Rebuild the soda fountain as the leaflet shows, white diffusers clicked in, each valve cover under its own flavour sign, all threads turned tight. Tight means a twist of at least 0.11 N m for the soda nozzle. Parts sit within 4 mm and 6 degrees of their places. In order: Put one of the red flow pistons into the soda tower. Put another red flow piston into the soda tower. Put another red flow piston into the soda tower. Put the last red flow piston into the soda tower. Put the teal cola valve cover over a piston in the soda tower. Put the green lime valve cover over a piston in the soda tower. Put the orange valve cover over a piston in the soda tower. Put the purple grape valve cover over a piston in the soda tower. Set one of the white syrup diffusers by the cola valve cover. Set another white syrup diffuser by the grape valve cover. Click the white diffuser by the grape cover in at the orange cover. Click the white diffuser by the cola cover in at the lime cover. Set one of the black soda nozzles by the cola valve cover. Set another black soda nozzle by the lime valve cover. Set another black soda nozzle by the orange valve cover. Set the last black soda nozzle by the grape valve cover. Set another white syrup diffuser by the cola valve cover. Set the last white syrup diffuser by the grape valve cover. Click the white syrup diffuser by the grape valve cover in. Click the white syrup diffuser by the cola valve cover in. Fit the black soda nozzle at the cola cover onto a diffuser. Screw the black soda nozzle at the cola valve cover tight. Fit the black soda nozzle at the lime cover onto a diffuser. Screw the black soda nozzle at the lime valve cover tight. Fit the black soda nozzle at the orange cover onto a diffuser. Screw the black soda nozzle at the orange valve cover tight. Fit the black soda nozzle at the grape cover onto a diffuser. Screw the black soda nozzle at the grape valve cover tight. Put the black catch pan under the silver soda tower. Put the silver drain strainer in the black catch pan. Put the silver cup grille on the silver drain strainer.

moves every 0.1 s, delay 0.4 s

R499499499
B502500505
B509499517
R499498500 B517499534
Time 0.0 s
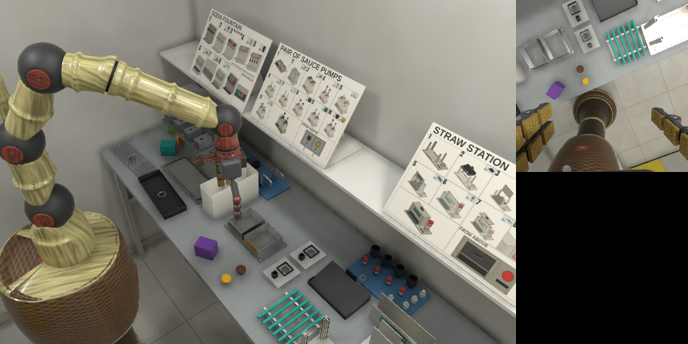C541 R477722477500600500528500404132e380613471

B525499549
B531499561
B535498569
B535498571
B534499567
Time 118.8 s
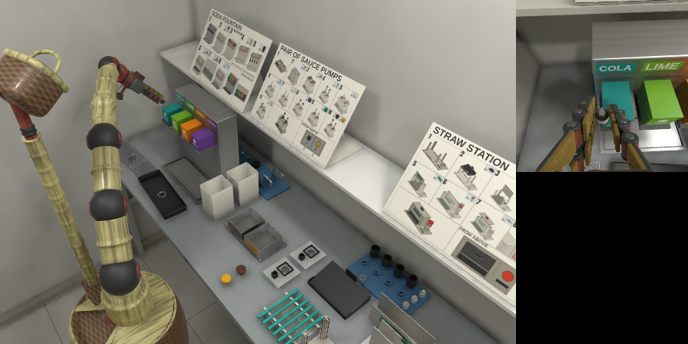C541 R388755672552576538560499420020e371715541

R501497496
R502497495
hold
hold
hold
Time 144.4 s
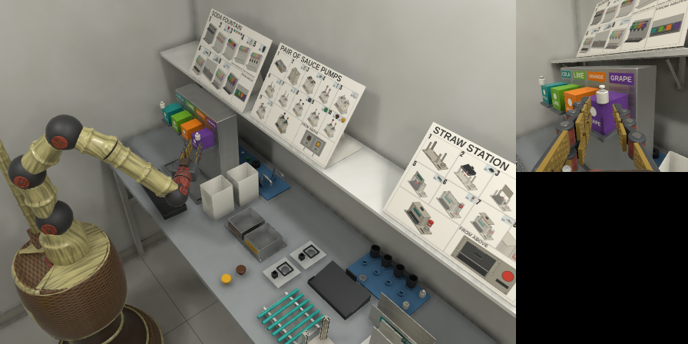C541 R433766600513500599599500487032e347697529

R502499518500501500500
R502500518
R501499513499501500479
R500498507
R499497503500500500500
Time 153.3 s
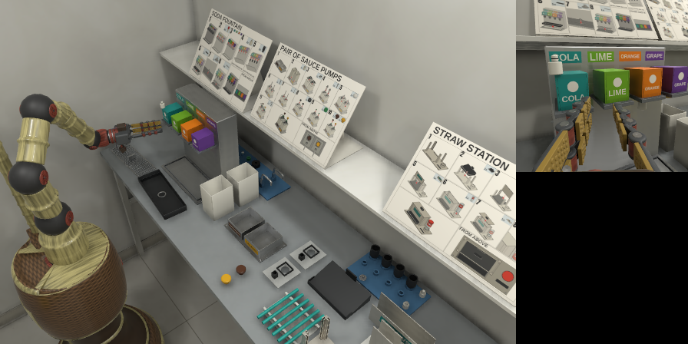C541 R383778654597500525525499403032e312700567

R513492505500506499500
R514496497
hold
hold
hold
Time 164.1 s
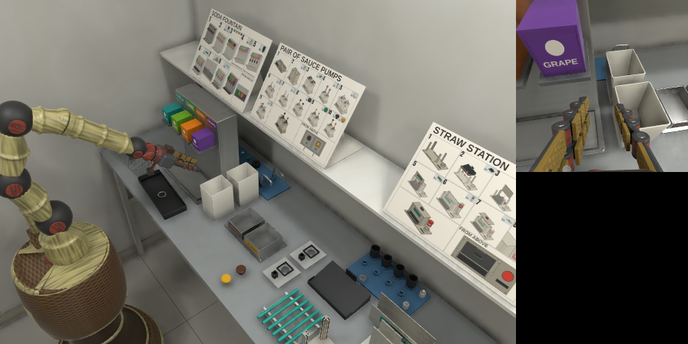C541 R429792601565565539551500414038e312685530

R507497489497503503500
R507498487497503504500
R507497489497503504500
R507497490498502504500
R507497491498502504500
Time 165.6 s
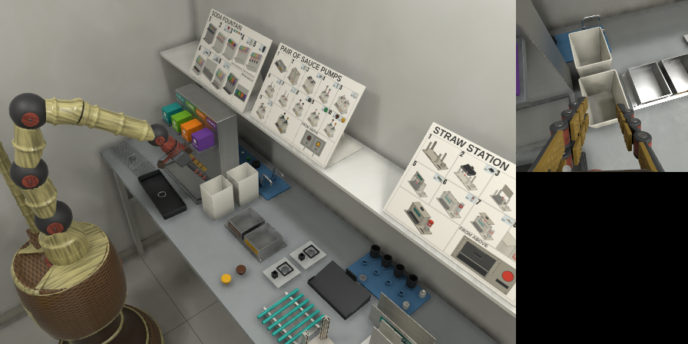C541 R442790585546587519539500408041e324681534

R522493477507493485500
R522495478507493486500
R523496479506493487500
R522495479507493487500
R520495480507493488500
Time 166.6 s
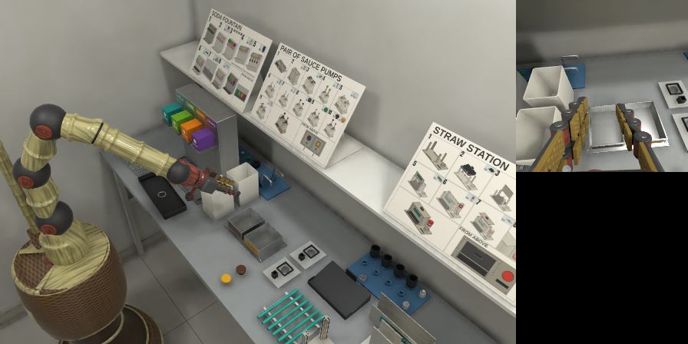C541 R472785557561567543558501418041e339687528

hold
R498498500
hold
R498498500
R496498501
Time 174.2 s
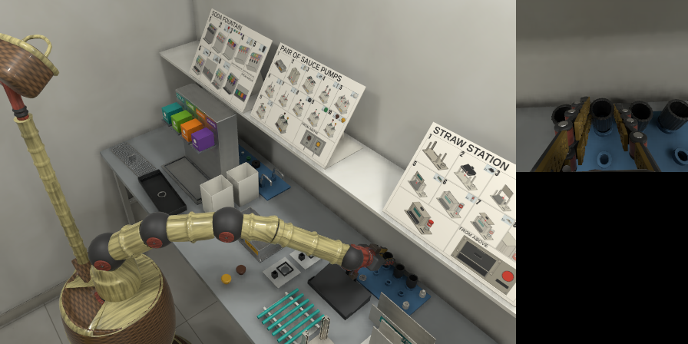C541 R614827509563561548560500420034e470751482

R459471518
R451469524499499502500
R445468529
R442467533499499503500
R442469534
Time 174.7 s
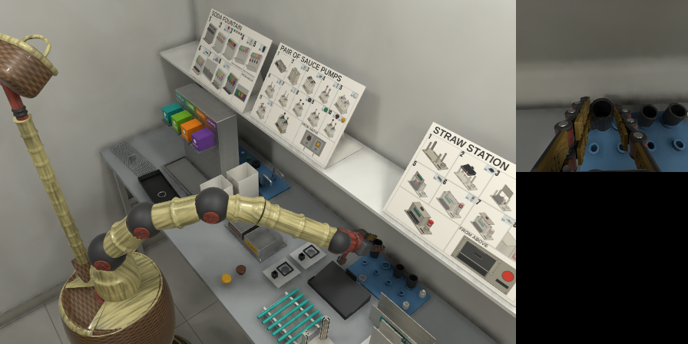C541 R601812514563562546560499420034e459731485

R442470534500499503500
R442472535500498503500
R442472535
R442472536499499502500
R441472536500499502500
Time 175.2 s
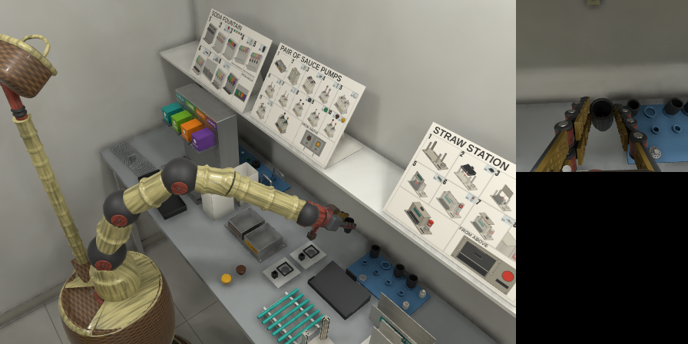C541 R574797528562564545560499420034e436708492

R441472536500498502500
R442473535500498503500
R442473536
R442473536500499502500
R442474536500499502500
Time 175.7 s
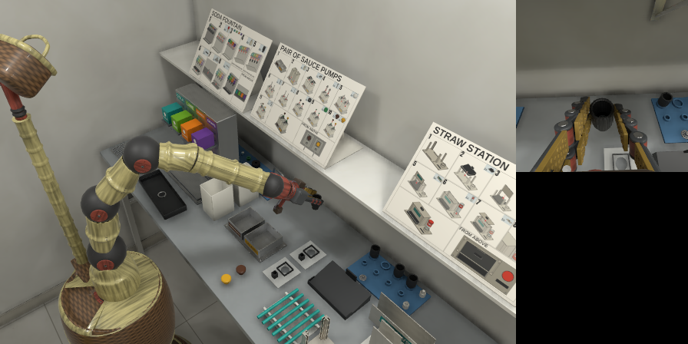C541 R545784546560566546561500421034e411693496

R442474536
R443475536500499502500
R443475537
R443476537
R442477537
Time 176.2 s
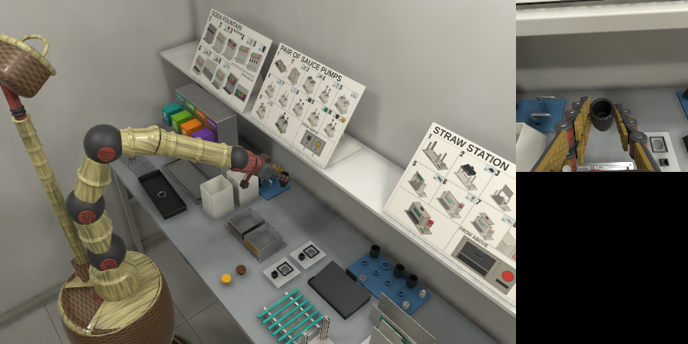C541 R516771564557568546562501422034e387684496

R441477537501499500500
R441477538501499499500
R442479539501500499500
R444480541
R445482542501500500500
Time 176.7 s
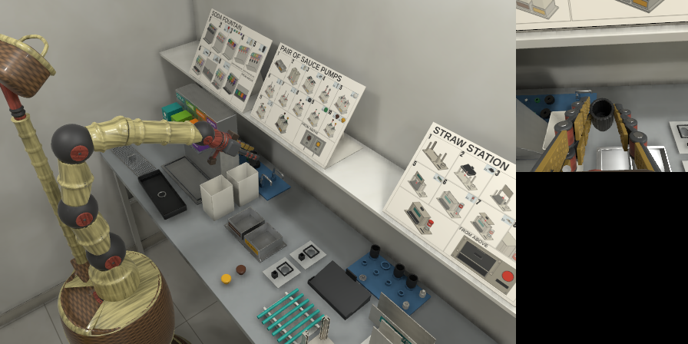C541 R487760582556568546562502422034e369680490

R446484544501499499500
R448485547e510497515
R450488550501500499500e511497525
R452490553502500499500e510499533
R453493554e508503539
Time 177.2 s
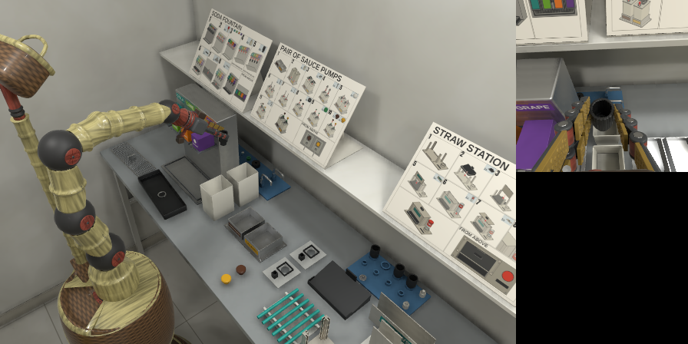C541 R458750602558567546561501421034e364680484

R455493555501500499500e504504544
R456494555501500499500e501506549
R456496556502500498500e498508552
R456498556
R457499555
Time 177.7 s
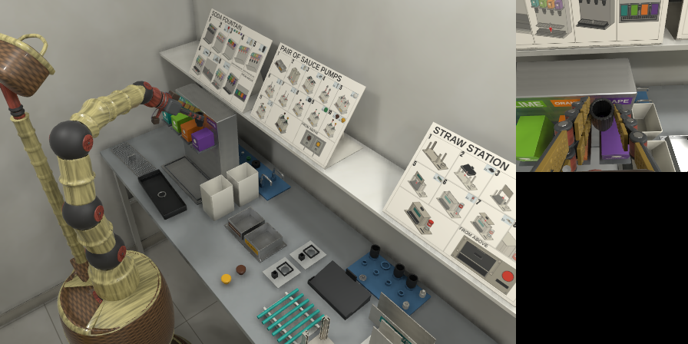C541 R433745628560565547561501421034e369680496

R461502551501499499500
R466505544502500498500
R477510529
R487512515
R496508504
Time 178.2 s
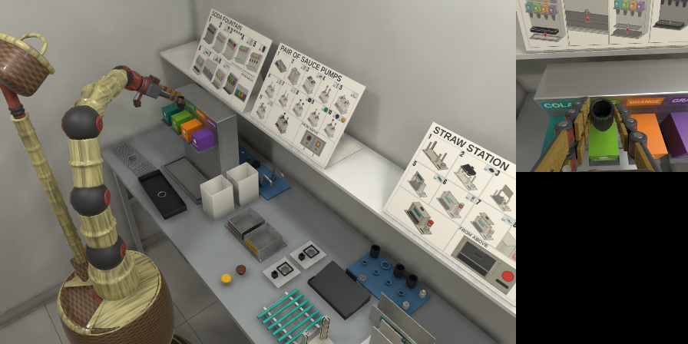C541 R410744658562564547560500420034e367684522

hold
hold
hold
hold
hold
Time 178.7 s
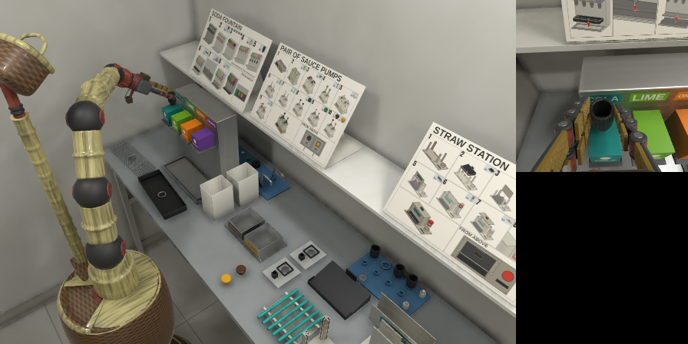C541 R399749672563562547560500420034e364690535

R501499497
R502499496
hold
hold
hold
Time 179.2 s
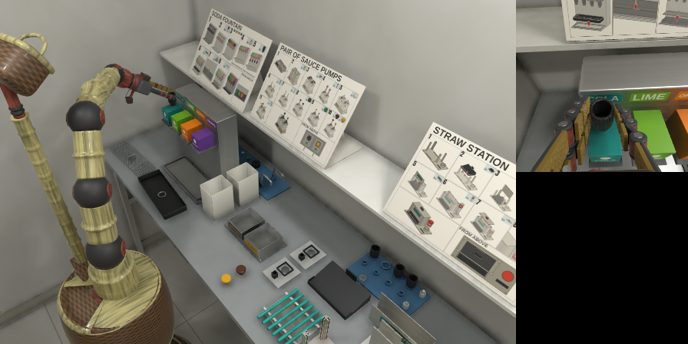C541 R399750672563562548560500420034e364690536

R498501498500500499500
R497503497
R498504497
R499502498
hold
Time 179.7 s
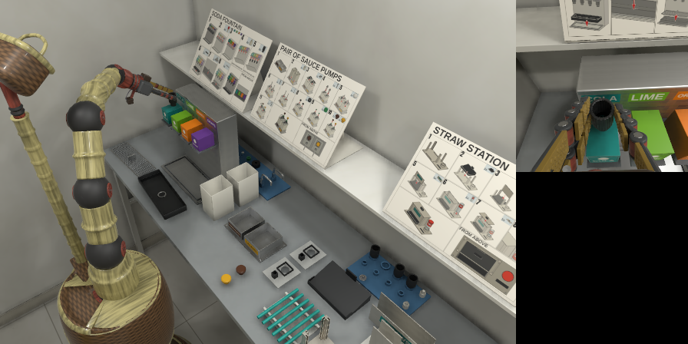C541 R400750672563562548560500420034e364690535

hold
R500499498500500500512
hold
hold
hold
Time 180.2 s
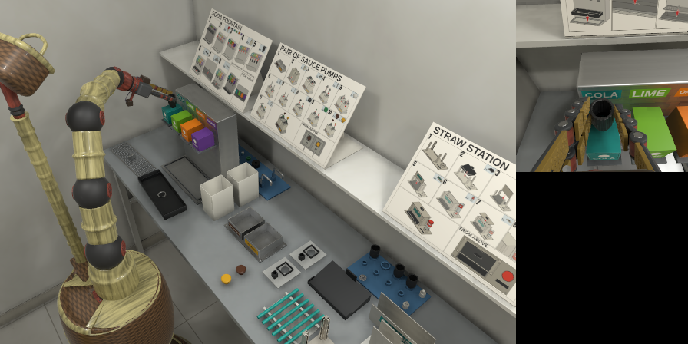C541 R399752672563561548560500420034e363690536

hold
hold
R500494498
R500482498
R501469496
R508466487500502500500
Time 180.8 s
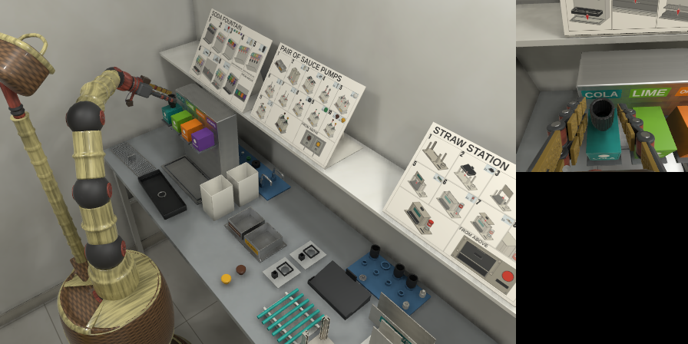C541 R399752672563561547560500420046e363690536

R517474474500504500500
R528486459501505500500
R535495448501507500500
R539502442500507500500
R540507442500507500500
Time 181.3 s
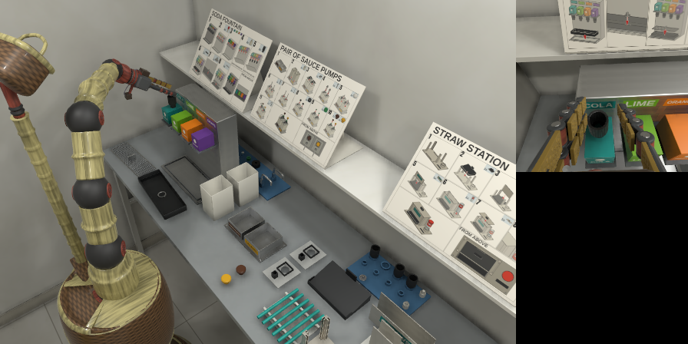C541 R401742669564561546559499419046e364688533

R540510443500507500500
R540512443499508500500
R540512444499508499500
R540513445500507499500
R541513447500507500500
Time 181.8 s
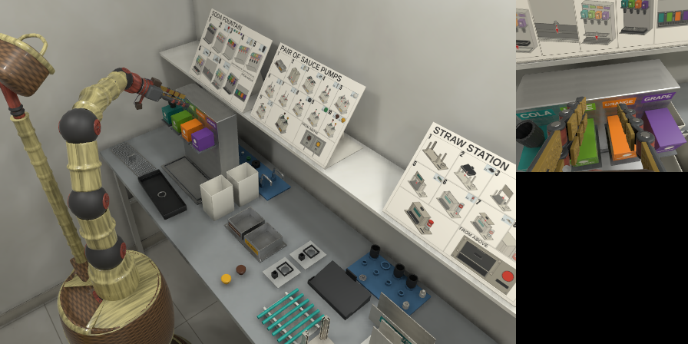C541 R420742642568561540550501413046e368682513

R542514448499507500500
R545515451499507500500
R547516454500507500500
R550517456500507500500
R552518457499508499500
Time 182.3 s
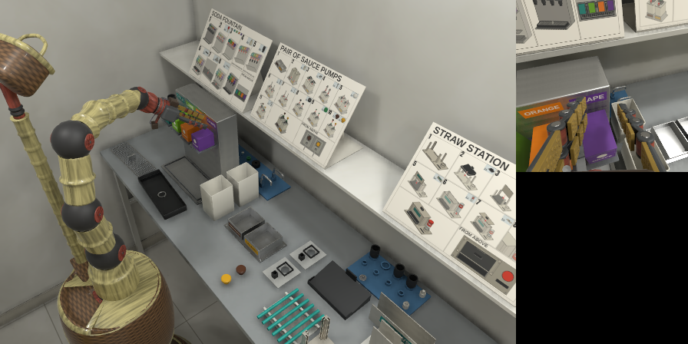C541 R441750615573560532540501408046e369681496

R555519459499508499500
R556520461500508499500
R557519462500508499500
R557520462500508499500
R557520463500507499500
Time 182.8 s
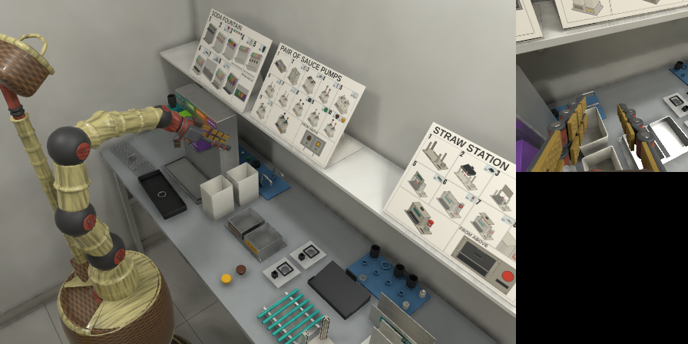C541 R466759593576560523528500404046e368681490

R557521464500507499500
R557521464500507499500
R557522464500508499500
R558522464500508499500
R558521465500507499500
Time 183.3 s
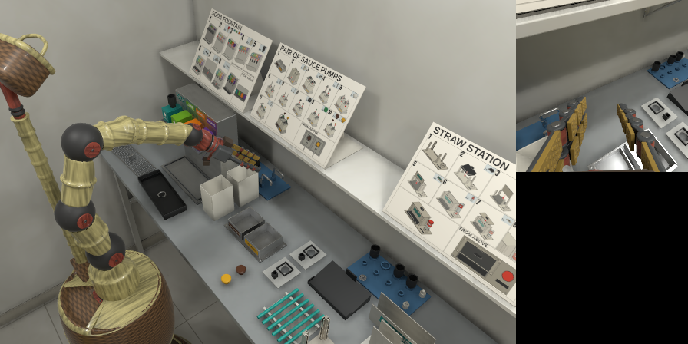C541 R495770574579560513516500401046e374683496

R558521465500507499500
R558521465500507498500
R558522466500507498500
R557523466500507498500
R558522466500508499500
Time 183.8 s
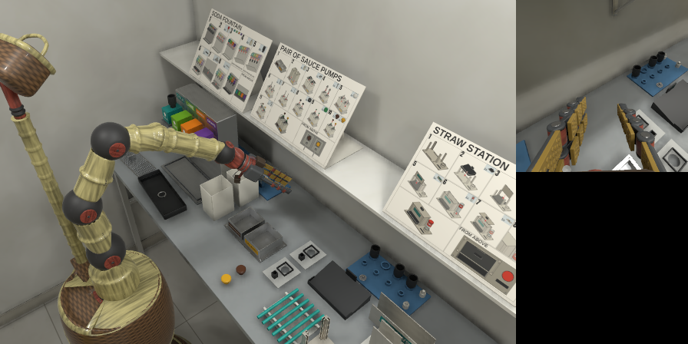C541 R524782556580560503504500400046e391688504

R558522466500508499500
R558521467500507498500
R557523467500507498500
R557522467500507498500
R558522467500507499500
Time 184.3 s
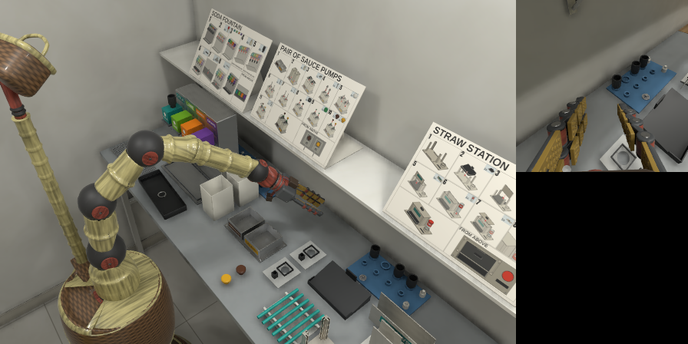C541 R554794539580559493491500400046e413698508

R558521468500507499500
R557521469500507499500
R551518472500506499500
R544514476500505499500
R538510480500505499500
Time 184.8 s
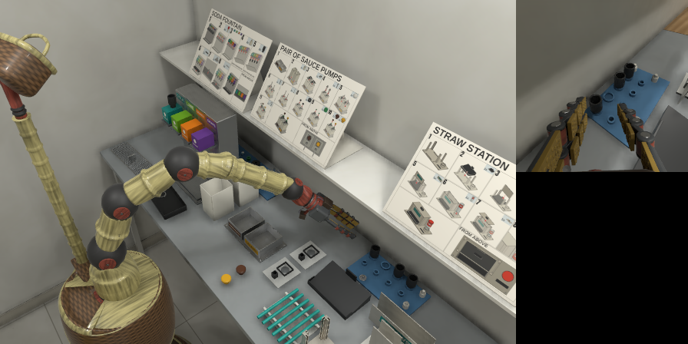C541 R584806522579559483478501402046e437714509

R536509482500505500500
R536509483500504501500
R535509483500504501500
R531507486500504501500
R524504489500503501500
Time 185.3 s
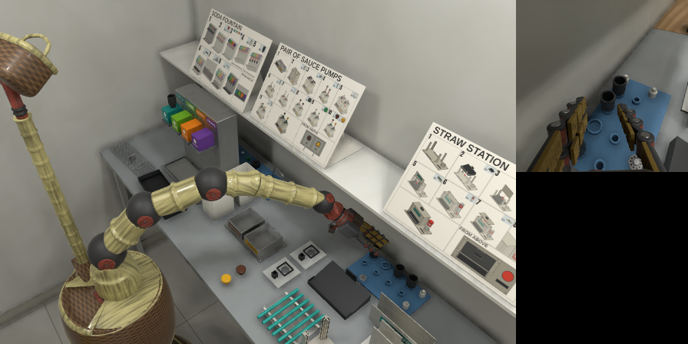C541 R608815508576559474468501405046e458732507

R512501495
R502499499
hold
hold
hold
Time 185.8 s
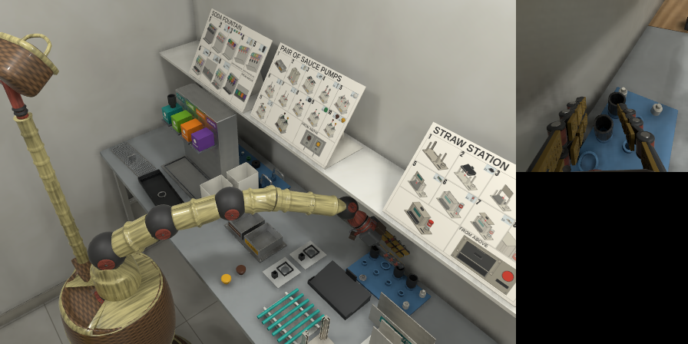C541 R624819500572562470461500408046e471752505

hold
hold
R496498501
hold
hold
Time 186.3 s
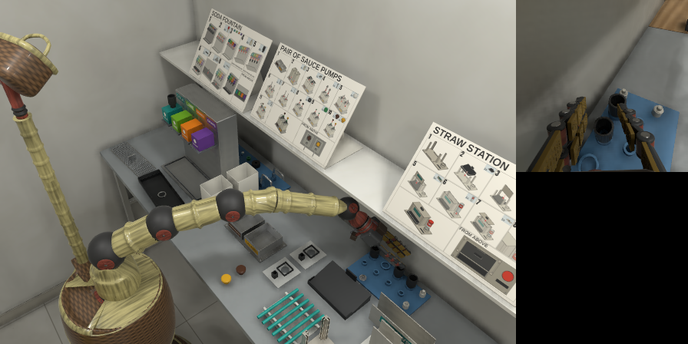C541 R624819501573562470462500408046e472754505

hold
R497506500
R496515500500501500500
R495522500
R496520500
R496516500500500499500
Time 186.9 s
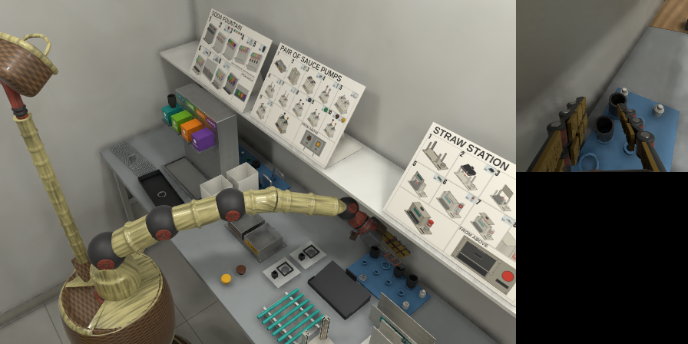C541 R624820501573562470462500408046e472754505

R496511500501500499483
R497506500
R497503499
hold
R497498500
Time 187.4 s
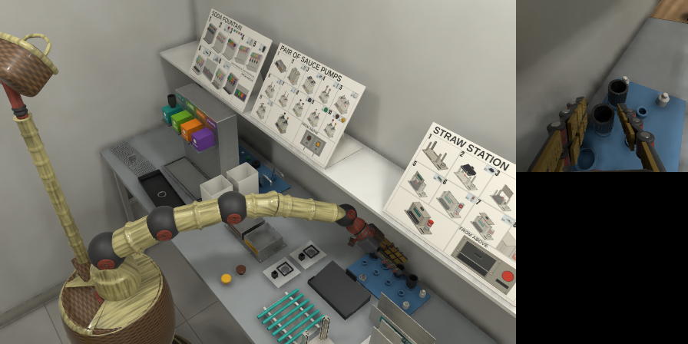C541 R623830501572562469461500408046e472758505

hold
hold
hold
hold
hold
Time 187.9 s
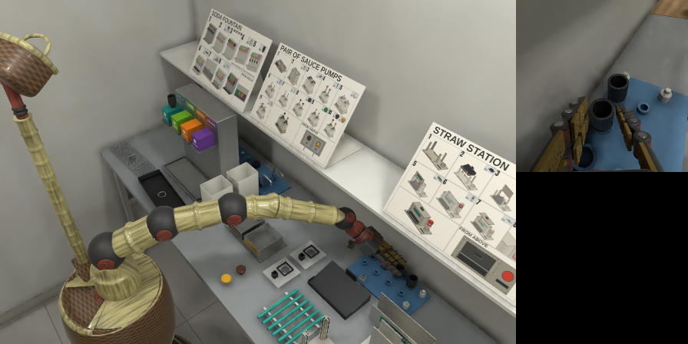C541 R623832501573562470461501408037e473759505

hold
R497496500
hold
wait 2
R497484500
R493471502
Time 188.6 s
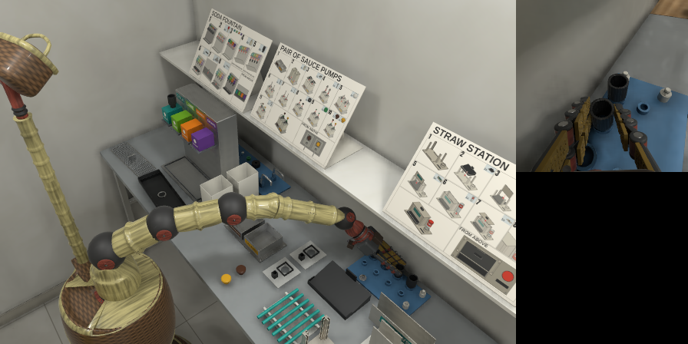C541 R623832501573562470461501408034e472759505

R480462509500497499500
R465466517500494499500
R454468524499493500500
R449469527499493501500
R446471529500493501500
